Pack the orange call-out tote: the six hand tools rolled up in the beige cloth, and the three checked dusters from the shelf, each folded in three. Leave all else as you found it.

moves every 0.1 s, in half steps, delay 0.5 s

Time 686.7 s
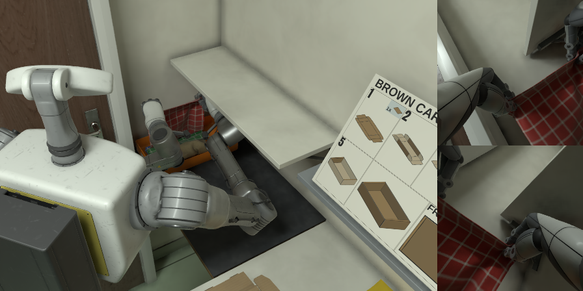C540 R481722587458542581481409537000t517541635i526554636m506552636r489551631e524734454 L439723563471562573523579442000t517458635i525447635m507447636r489449632e384749489

R501502494497500498500t502518494 L501502491498500499500t502483494
R501500494t502518494 L501502494498500499500t502483494
R501500494498500499500t502518494 L500502496t502483494
R500500496t502518494 L500500496t502483494
Rt502518494 L498498496t502483494
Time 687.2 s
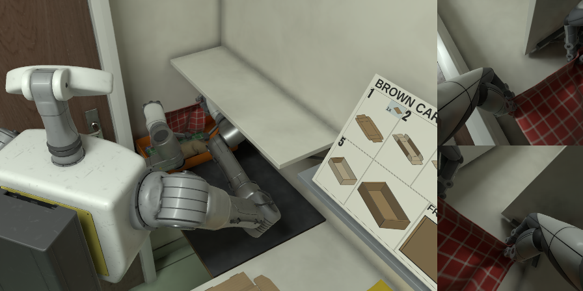C540 R482724585459545579480411540000t517541635i526554636m506552636r489551631e527734452 L440724561472563572523577441000t517458635i525447635m507447636r489449632e385749488

Rt502518494 Lt502483494
Rt502518494 Lt502483494
Rt502518494 Lt502483494
Rt502518494 Lt502483494
Rt502518494 Lt502483494
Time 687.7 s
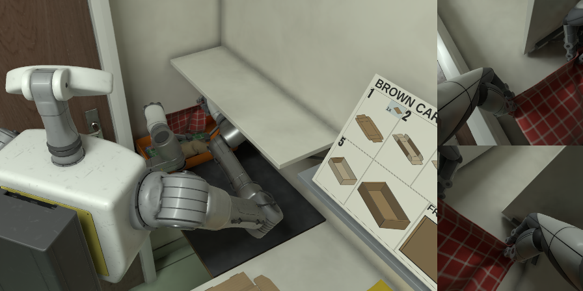C540 R482724584459547579479411542000t517541635i526554636m506552636r489551631e528733451 L441725560472564572524577441000t517458635i525447635m507447636r489449632e385750487

Rt502518494 Lt502483494
Rt502518494 Lt502483494
Rt502518494 Lt502483494
Rt502518494 Lt502483494
Rt502518494 Lt502483494
Rt502518494 Lt502483494
Rt502518494 Lt502483494
Rt502518494 Lt502483494
Rt502518494 Lt502483494
Rt502518494 Lt502483494
Rt502518494 Lt502483494
Rt502518494 Lt502483494
Rt502518494 Lt502483494
Rt502518494 Lt502483494
Rt502518494e494500506 Lt502483494
Rt502518494e487504506 Lt502483494
Rt502518494e483508506 Lt502483494
Rt502518494e480510507 Lt502483494
Rt502518494e477510507 Lt502483494
Rt502518494e473512507 Lt502483494
Rt502518494e470514508 Lt502483494
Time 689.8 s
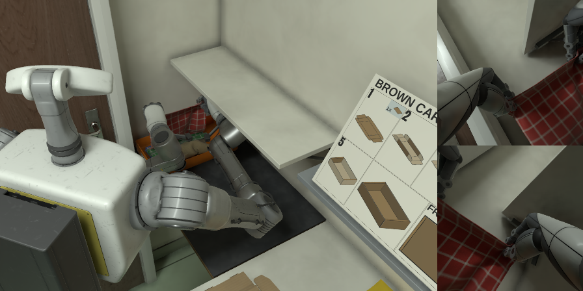C540 R482724584459547579479412542000t517541635i526554636m506552636r489551631e527734451 L440725560472564572524577441000t517458635i525447635m507447636r489449632e385750487

Rt502518494e465514507 Lt502483494
Rt502518494e461514507 Lt502483494
Rt502518494e455516508 Lt502483494
Rt502518494e460514509 Lt502483494
Rt502518494 Lt502483494
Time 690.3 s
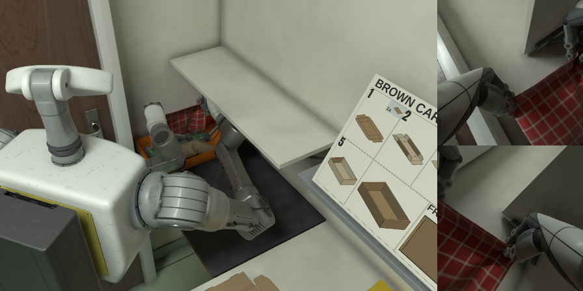C540 R482724584460547579479412542000t517541635i526554636m506552636r489551631e521737452 L440725560472564572524577441000t517458635i525447635m507447636r489449632e385750487

Rt502518494 Lt502483494
Rt502518494 Lt502483494
Rt502518494 Lt502483494
Rt502518494 Lt502483494
Rt502518494 Lt502483494
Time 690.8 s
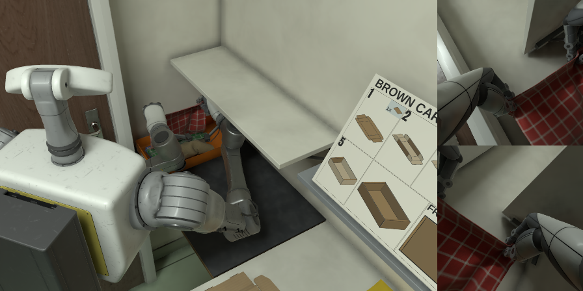C540 R482725584459547579479412542000t517541635i526554636m506552636r489551631e513741452 L440725561472564572524577441000t517458635i525447635m507447636r489449632e385750487

Rt502518494 Lt502483494
Rt502518494 Lt502483494
Rt502518494 Lt502483494
Rt502518494 Lt502483494
Rt502518494 Lt502483494
Rt502518494 Lt502483494
Rt502518494 Lt502483494
R499500497499500497500t502518494 L500500496t502483494
R500504496499498497500t502518494 L500502496498500499500t502483494
R501506494498498499500t502518494 L501504494t502483494
R504508493498498499500t502518494 L502506492t502483494e501500503
R502508492497498498500t502518494e502500501 L502506492498500499500t502483494
R502508492497498498500t502518494 L501506494t502483494
R501508494498496499500t502518494 L500506493497500501500t502483494
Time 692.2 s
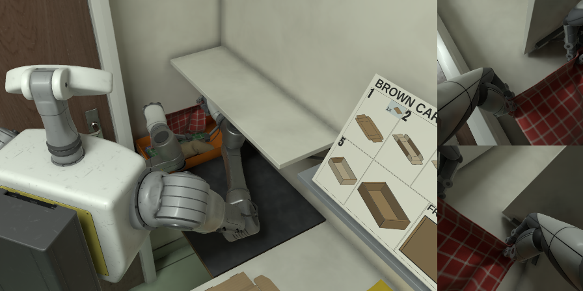C540 R482725584460547578478412542000t517541635i526554636m506552636r489551631e513741452 L441725560472564572524577441000t517458635i525447635m507447636r489449632e385750487

R501508494498496499500t502518494 L500506493497500501500t502483494
R502508497497498498500t502518494 L500506496498500499500t502483494
R501508498497500498500t502518494 L499508497498500499500t502483494
R498506499497500498500t502518494 L499508497497500498500t502483494
R497506498497500498500t502518494 L497506498t502483494
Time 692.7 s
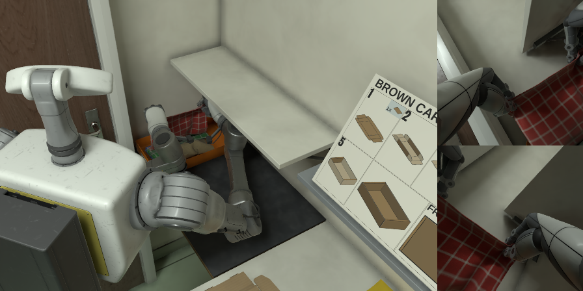C540 R483728582459549576476413543000t517541635i526554636m506552636r489551631e515741451 L442727559472565570524576439000t517458635i525447635m507447636r489449632e386750486

R497506501497500498500t502518494 L496506500498500499500t502483494
R496506502497500498500t502518494 L496506502498500499500t502483494
R495506504497500498500t502518494 L495506504497500498500t502483494
R495506504495500497500t502518494 L495506504t502483494
R495506504496500495500t502518494 L493506503497500498500t502483494
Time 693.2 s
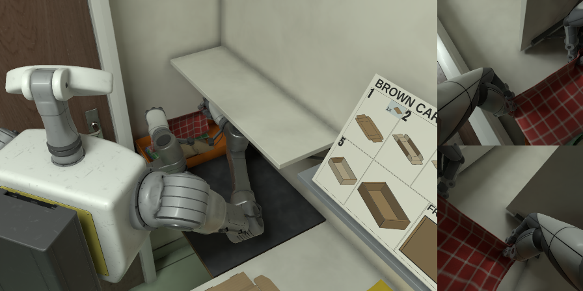C540 R483730582458552575475415545000t517541635i526554636m506552636r489551631e516741451 L442729558473567569525574438000t517458635i525447635m507447636r489449632e386751485

R495506504496500495500t502518494 L492506505t502483494
R495506504497500498500t502518494 L494506506497500498500t502483494
R494504506497500498500t502518494 L494506506t502483494
R494506506495500497500t502518494 L494506506496500500500t502483494
R494506506495500497500t502518494 L492506505t502483494
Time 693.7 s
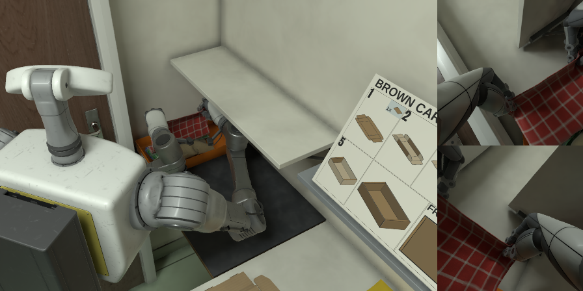C540 R483733583459556572473417549000t517541635i526554636m506552636r489551631e518739452 L441732559473569567526572436000t517458635i525447635m507447636r489449632e385751484

R494506506497500498500t502518494 L495506504498502499500t502483494
R494506506497500498500t502518494 L494508506497502498500t502483494
R493504508495500497500t502518494 L491506507497500498500t502483494
R493504508495500497500t502518494 L491506507497500498500t502483494
R493506508495500497500t502518494 L493508508t502483494
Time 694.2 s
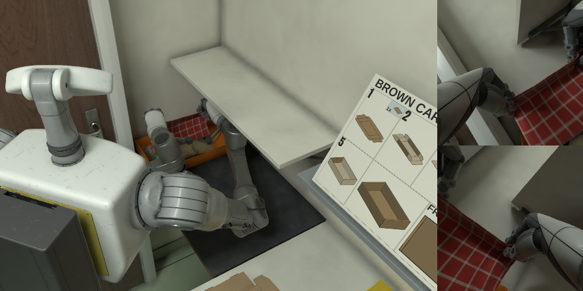C540 R482735585461560570471420552000t517541635i526554636m506552636r489551631e519736454 L440734561474572565527570433000t517458635i525447635m507447636r489449632e385751484

R493506508495500497500t502518494 L493508508497500498500t502483494
R493504508496500495500t502518494 L490506508t502483494
R493506508t502518494 L490506508497500498500t502483494
R493506508497500498500t502518494 L492506509496500500500t502483494
R492504509495500497500t502518494 L493506508t502483494
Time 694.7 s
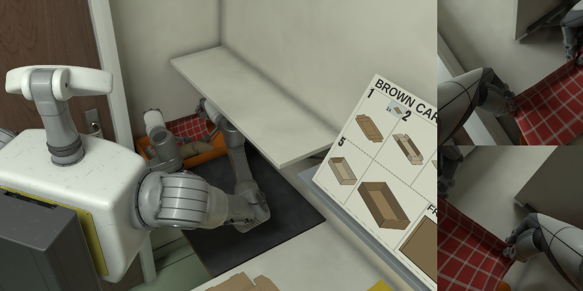C540 R480737587462563568469422555000t517541635i526554636m506552636r489551631e520734457 L439736563476574563527568431000t517458635i525447635m507447636r489449632e384751484

R495504509495500497500t502518494 L493506508498500499500t502483494
R493506508497500498500t502518494 L491506507497500498500t502483494
R493504508497500498500t502518494 L491506507497500498500t502483494
R494504506497502498500t502518494 L494506506t502483494
R494504506497502498500t502518494 L494506506498500499500t502483494e495496509
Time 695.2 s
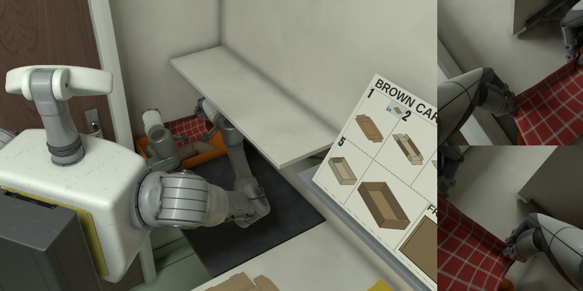C540 R479740590463567565467426558000t517541635i526554636m506552636r489551631e520731460 L437739566476576560528565429000t517458635i525447635m507447636r489449632e383751484

R494506506498500496500t502518494 L494506506497500498500t502483494
R493504508498500496500t502518494 L493504508497500498500t502483494
R493504508497500498500t502518494 L493504508t502483494
R494504506497500498500t502518494 L494506506498500499500t502483494
R492506505497500498500t502518494 L494506506497500498500t502483494
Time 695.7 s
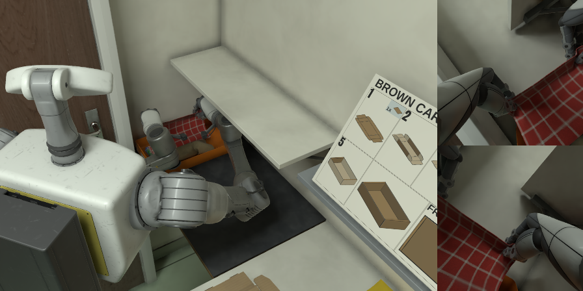C540 R477742592465570562466429561000t517541635i526554636m506552636r489551631e519729463 L436741569477578558529563428000t517458635i525447636m507447637r489449632e382751485

R492504505497500498500t502518494 L492506505t502483494
R494502506497500498500t502518494 L492504505498500499500t502483494
R495502504t502518494 L494504506497500501500t502483494
R495504504498500499500t502518494 L495504504497500501500t502483494
R498504503497500498500t502518494 L495504504498500499500t502483494
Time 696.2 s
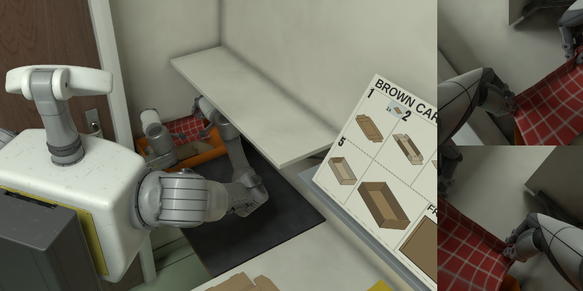C540 R476744595466572560465431563000t517541635i526554636m506552636r489551631e518727465 L435743571478579557529561426000t517458635i525447636m507447637r489449632e381751485

R496500502t502518494 L495502504t502483494
R497500501t502518494 L496500502498500499500t502483494
R497500501t502518494 L497500501t502483494
Rt502518494 Lt502483494
Rt502518494 Lt502484494
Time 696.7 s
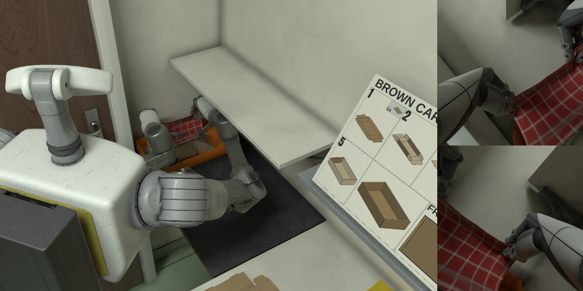C540 R475746597467574558464433565000t517541635i526554636m506552636r489551631e517725468 L433745573478581554530558424000t517458635i525446636m507447637r489449632e381751485

Rt502518494 Lt502483494
Rt502518494 Lt502484494
Rt502518494 Lt502484494
Rt502518494 Lt502484494
Rt502518494 Lt502484494
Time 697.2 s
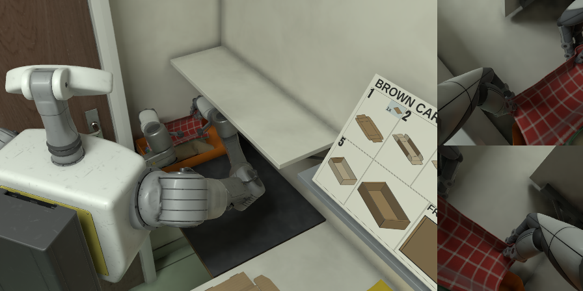C540 R474747597468575557464434566000t517541635i526554636m506552636r489551631e516725469 L433746574479582553530557424000t517458635i525447635m507447636r489449632e381751486

Rt502518494 Lt502483494
Rt502518494 Lt502483494
Rt502518494 Lt502483494
Rt502518494 Lt502484494
Rt502518494 Lt502484494
Rt502518494 Lt502483494
Rt502518494 Lt502483494
Rt502518494 Lt502483494
Rt502518494 Lt502483494
Rt502518494 Lt502483494
Rt502518494 Lt502483494
Rt502518494 Lt502483494
Rt502518494 Lt502483494
Rt502518494 Lt502483494
Rt502518494 Lt502483494
Rt502518494 Lt502483494
Rt502518494 Lt502483494
Rt502518494 Lt502483494
Rt502518494 Lt502483494
Rt502518494 Lt502483494
Rt502518494 Lt502483494
Rt502518494 Lt502483494
Rt502518494 Lt502483494
Rt502518494 Lt502483494
R498498499498500499500t502518494 L498500499t502483494
R496500502t502518494 L497502501498500499500t502483494
R495502504499500497500t502518494 L495502504497500498500t502483494
R495506504498500496500t502518494 L495504504t502483494
R494506506497500498500t502518494 L495506504497500498500t502483494
R494504506497500498500t502518494 L493506503t502483494
R495504504497500498500t502518494 L493504503497500498500t502484494
R495504504497500498500t502518494 L496506502t502484494
R498506503t502518494 L497506501498500499500t502483494
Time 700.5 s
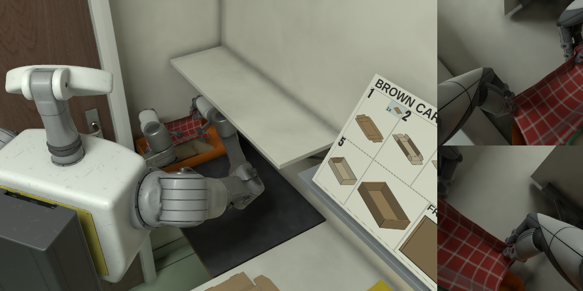C540 R474748598468576557463435566000t517541635i526554636m506552636r489551631e515724471 L433747574480583552531556423000t517458635i525447635m507447636r489449632e381751486

R497506501498500499500t502518494 L497506501497500501500t502483494
R498506499t502518494 L497504501t502483494
R498504499498500499500t502518494 L498504499498500499500t502484494
R498504499t502518494 L498504499t502484494
R498504499499500497500t502518494 L498504499t502483494
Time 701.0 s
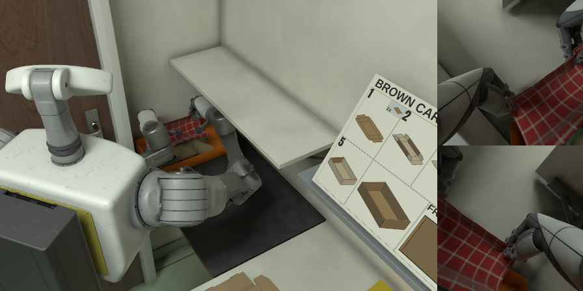C540 R472750600469579554462438568000t517541635i526554636m506552636r489551631e513722473 L432749576481584550531554422000t517458635i525447635m507447636r489449632e380751486

R498504499t502518494 L499504497t502483494
R498504499t502518494 L499504497t502483494
R499504497t502518494 L499504497t502484494
R500504496t502518494 L499504497t502484494
R500502496t502518494 L499504497t502483494
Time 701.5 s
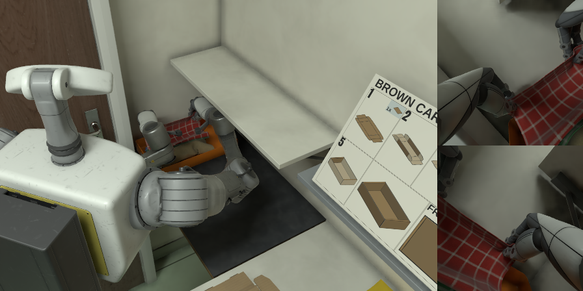C540 R472752601470579553461439569000t517541635i526554636m506552636r489551631e512722474 L432751576481585548532552421000t517458635i525447635m507447636r489449632e381751485

R500504496t502518494 L500504496t502483494
R501504494t502518494 L501504494t502483494
R501504494t502518494 L501504494498500499500t502484494
R501502494t502518494 L502504492t502484494
R501502494t502518494 L502504492t502483494
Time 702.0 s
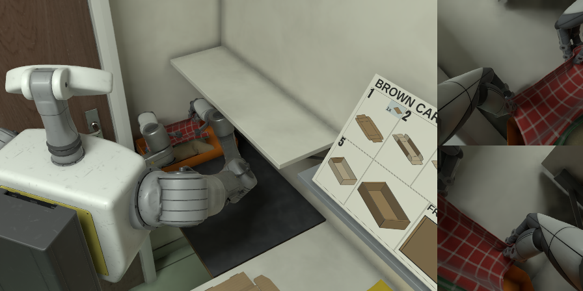C540 R472754601470580553461440569000t517541635i526554636m506552636r489551631e510722474 L432752576481585548532552421000t517458635i525447635m507447636r489449632e380752485

R504500493t502518494 L502502492t502483494
R502498492t502518494 L502502492t502483494
R503498490t502518494 L502502492502500501500t502484494
R506500490t502518494 L503502490t502484494
R506500490t502518494 L504502489502502501500t502483494
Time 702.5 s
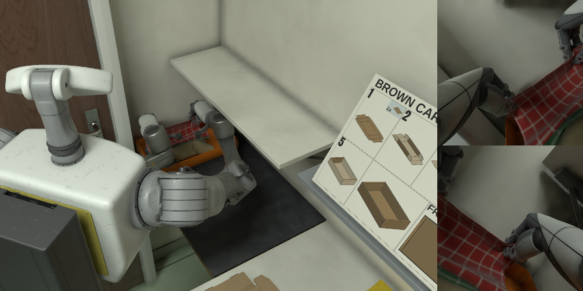C540 R472756600470580553461440569000t517541635i526554636m506552636r489551631e510723473 L432754575481586548532551420000t517458635i525447635m507447636r489449632e381752484

R504498489502500501500t502518494 L504502489t502483494
R504498489t502518494 L503502490503500502500t502483494
R504500489t502518494 L504502489t502484494e498500503
R504498489502500501500t502518494 L504502489503500499500t502484494
R504498489t502518494 L503500490503500499500t502483494
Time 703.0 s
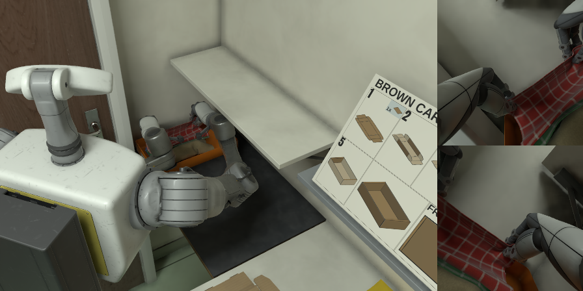C540 R474757598471580553461440569000t517541635i526554636m506552636r489551631e512724471 L433755573481585548532552421000t517458635i525447635m507447636r489449632e381753482

R504498489t502518494 L503500490502500501500t502483494
R504498489t502518494 L504500489502500501500t502483494
R506498490502500501500t502518494 L504500489502500501500t502483494
R504500489t502518494 L504500489502500501500t502483494
R503498490t502518494 L504500489502500501500t502483494
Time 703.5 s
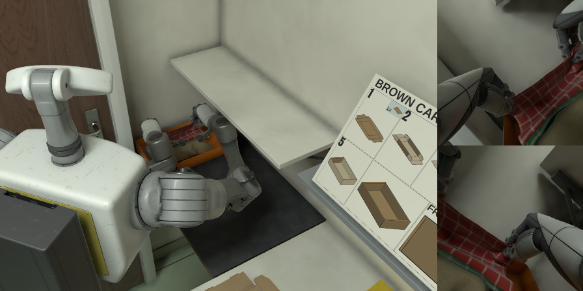C540 R475757596470579554461438569000t517541635i526554636m506552636r489551631e514727469 L435756571480584551531554422000t517458635i525447635m507447636r489449632e380753482

R503498490t502518494 L504500489t502483494
R504498489t502518494 L503500490502500501500t502483494
R504500489502500501500t502518494 L501500491t502483494
R502498492t502518494 L501500491503500499500t502483494
R501498494t502518494 L501500494t502483494
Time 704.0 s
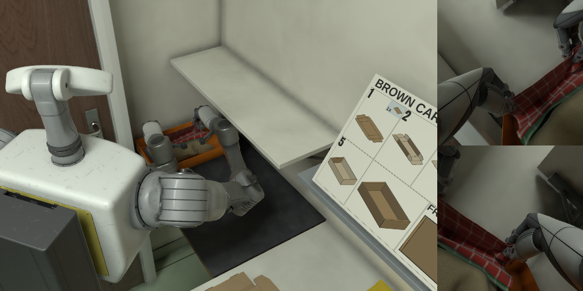C540 R476758594470578554462438568000t517541635i526554636m506552636r489551631e516728466 L436757568480583552530556423000t517458635i525447635m507447636r489449632e381754480

Rt502518494 Lt502483494
Rt502518494 Lt502483494
Rt502518494 Lt502483494
Rt502518494 Lt502483494
Rt502518494 Lt502484494
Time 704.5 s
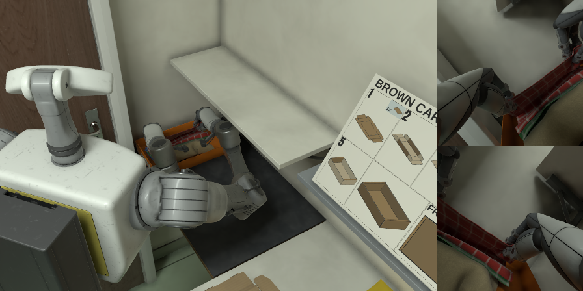C540 R477758592469578555462437568000t517541635i526554636m506552636r489551631e517729464 L437757566479582554530557424000t517458635i525447635m507447636r489449632e381754479

R499496497t501513495i498494497m500499498r500504501 Lt501489496i499504498m499502498r500496500
R500496496t499500498i500509502m500511500r500512501 L499498497t499501499i500493501m499490500r500488501
Rt498489499i500516501m500516500r500516501 L500498496497500501500t498511500i500489500m499485500r500485500
R501496494t498485500i500518501m500520501r500518500 L500498496496500500500t498515500i500483500m500482500r500484500
R501496494i499516500m500513500r500511499 L499496497497500498500t498513500i500485499m500488499r500489499
R501496494i499506498m500506499r500507499 L499496497497500498500t499506500i500491500
R500496493 L500498496497500498500t500501500i500498500
R500496493 L500498496r500499500
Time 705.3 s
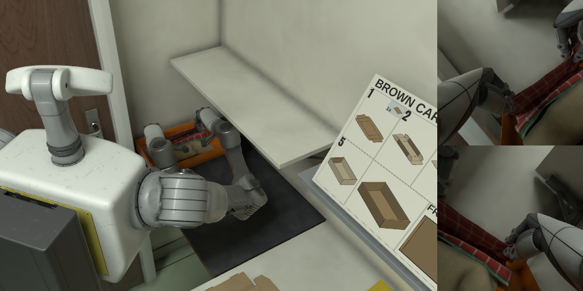C540 R478758591469578555462437568000t517542634i526556636m507555635r489556632e518729464 L437757566479582554530557424000t517457634i525444636m507445636r489444632e381754479

R502496492 L501498494498500499500
R505496491 L501498494497500498500
R503496490 L501498494497500498500
R502496489 L502496492497500498500
R503494488 L503496490497502498500
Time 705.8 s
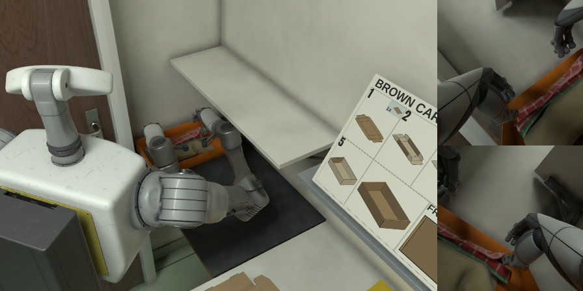C540 R478757590469578555462437568031t515527634i525574635m507574635r489574631e519729463 L438757566480584550531554422029t515472634i525427635m506427635r489427631e382754479

R505494487 L503496490496502500500
R507494485502500501500 L504496489
R507494485 L504494489498500499500
R505494487 L504496489
R505492487502500501500 L504496489498502499500
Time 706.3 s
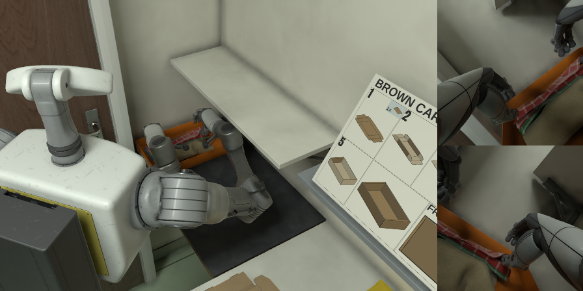C540 R479757589469578555462437568031t515527634i525574635m507574635r489575631e521730461 L438757564481586548532552420028t515471634i525428635m506427635r489427631e383754478

R505492487 L504494489
R505490487502500501500 L505492487
R504488486503500502500 L505490487500502500500
R504488486505500503500 L503490488
R502486485507500504500 L501488487500502500500
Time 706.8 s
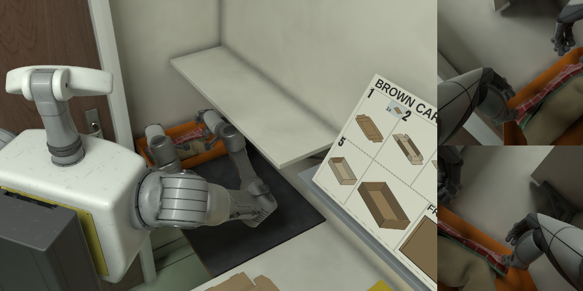C540 R481756585469577556462436567031t515527634i525574635m507574635r489575631e524730458 L440756562483587546531549419028t515471634i525428635m506427635r489427631e385755477

R500486484507500504500 L499484486
R499484486509500505500 L499482486500502500500
R502484485509500505500 L501484487
R499484486509498505500 L500484488500502500500
R499486486507500504500 L498482487500504500500
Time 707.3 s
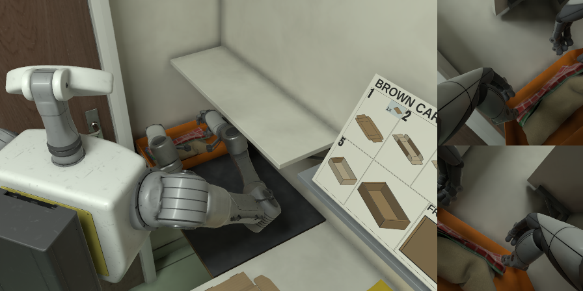C540 R483754582468575558464434566031t515527634i525574635m507574635r489575631e527732454 L442755559483587546530549418028t515471634i525428635m506427635r489427631e385755476

R497482486510500503500 L497482486e494498506
R496482484510500503500 L495480485503502499500
R495480485510500506500 L495480485504504500500
R495480485510500506500 L495478485503504502500
R495480485510500506500 L494480487503504502500
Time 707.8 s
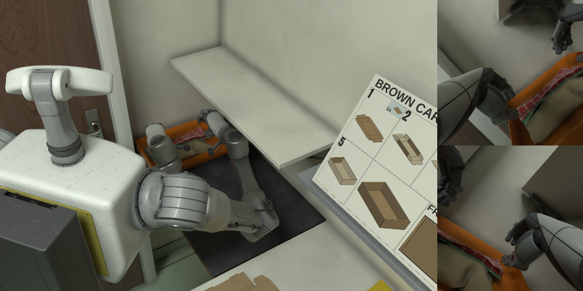C540 R484750579464569563466428560031t515527634i525574635m507574635r489575631e525737449 L442751555484587546528549417028t515471634i525428635m506427635r489427631e386755475

R495482485509500505500 L494480487504504500500
R494484487507500504500 L495484490
R495486490507500504500 L496486491502502501500
R497492493 L497492493
L498496496502500501500
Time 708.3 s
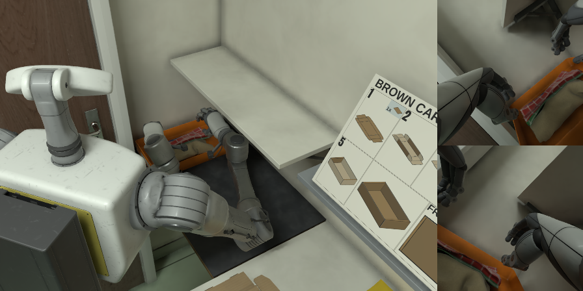C540 R483745575462562569470421554031t515527634i525574635m507574635r489575631e521742445 L441746552485586548525551417028t515471634i525428635m506427635r489427631e384755475

hold
hold
hold
hold
R497498501
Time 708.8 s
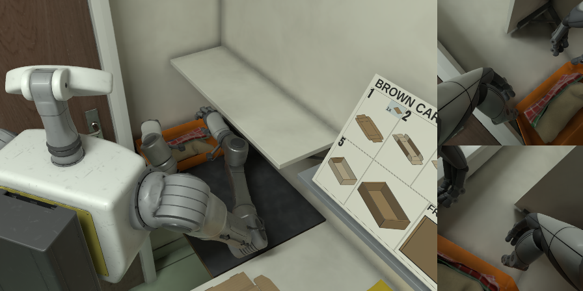C540 R482742573459556572473417549031t515527634i525574635m507574635r489575631e518745442 L440742550486585551523553418028t515471634i525428635m506427635r489427631e383756474

hold
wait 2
R495492490t500497500i500503500m500503500r500503500 L497494493501502498500t500503500i500497500m500497500r500497500
R489488479502498501500t499494500i500507501m500507501r500507500e501506491 L496490488501504498500t499506500i500493500m500494500r500493500
R488484474502496501500t499491500i500510501m500510501r500510500e501506487 L496486484501506498500t499509500i500491500m500491500r500491500
R487484471502496501500t498489500i500511500m500511500r500511500 L497482482501508498500t498510500i500490500m500490500r500490500
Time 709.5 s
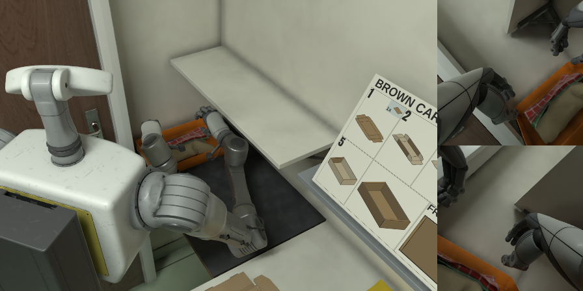C540 R482742573459556572473417549031t515527634i525574635m507574635r489575631e517745442 L440742550486585551523553418028t515471634i525428635m506427635r489427631e383756474

R486482468502496501500t498489500i500510500m500511500r500511500 L498480480501508498500t498511500i500489500m500489500r500489500
R485482467502494501500t498489500i500510500m500510500r500510500 L496480479502508497500t498511500i500489500m500489500r500489500
R484480465502494501500t498489500i500511500m500510500r500510500 L496480479502510497500t498511500i500489500m500489500r500489500
R484480465502494501500t498489500i500511500m500511500r500511500 L496480479501510498500t498511500i500489500m500489500r500489500
R484478465502494501500t498489500i500511500m500511500r500511500 L495480478501508498500t498511499i500489500m500489500r500489500
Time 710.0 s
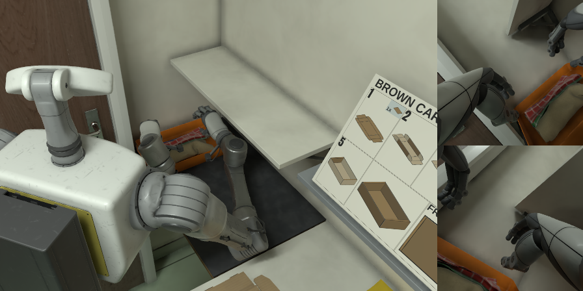C540 R480739569458555572472417548046t514520634i525582636m507583636r489583631e519746438 L440740547489584552520553418042t514478634i525420636m506419635r489419631e381756473

R486478466502494501500t498489499i500510499m500511499r500511500 L495478478502508497500t498511499i500489500m500489500r500489500e490502501
R487478467502494501500t498490499i500509500m500511500r500510500 L495478481502508497500t498511499m500490500r500490500e489500503
R489478468503494502500t499493499i500504500m500508500r500507500 L494480483502508497500t499509499i499495500m500491500r500492500e492500502
R490474466505494503500i500504500r500504500 L494480483502508497500i500495499r500495500
R489470463505494503500 L493478480502508497500i500496499r500497500
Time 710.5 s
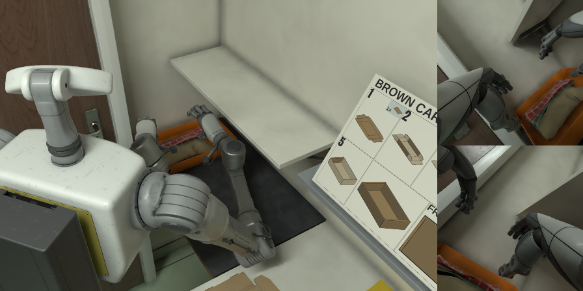C540 R476735561455554571471416546078t511504634i525598636m507598636r489598631e523746434 L440735543494584554515554417074t511494634i525404636m507404635r488403631e379757472

R490468462504494505500 L493476480502508497500t500501500
R490470462504494505500 L493476480503508495500
R489468463507492504500 L492476479503510495500
R489468463507492504500 L492476479502510497500
R489470463504494505500 L492478481502508497500
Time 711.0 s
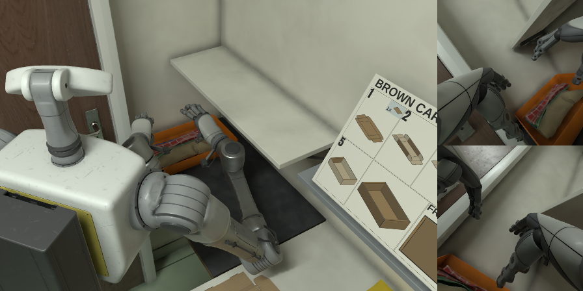C540 R473729552451551570470414542104t509490633i525610635m507613636r488613631e527746428 L439730538501583556510555417103t509509633i525390635m507388635r488388632e376758471

R490470466504494505500 L491480483503506495500
R492472470505494503500 L493482484502506497500e490498505
R493476473505496503500 L494482487502506497500
R495482478504496505500 L495484490
R494486483 L496490491501504498500
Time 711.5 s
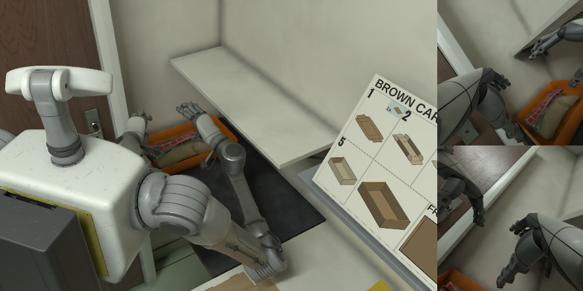C540 R471721543445546569471411536104t509490633i525612635m507613636r488613631e529746423 L438724532509582557505557418104t509510633i525388635m507388635r488387632e374758470

R496490491 L497494493
hold
L498498499
hold
hold
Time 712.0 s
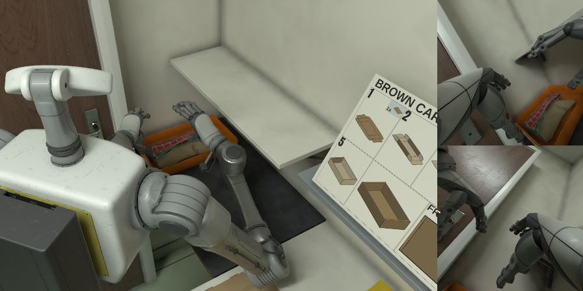C540 R469714534440541569473409531104t509490633i525612635m507613636r488613631e530747418 L437719529515580558503558419104t509510633i525388635m507388635r488387631e373758471

hold
hold
hold
hold
hold
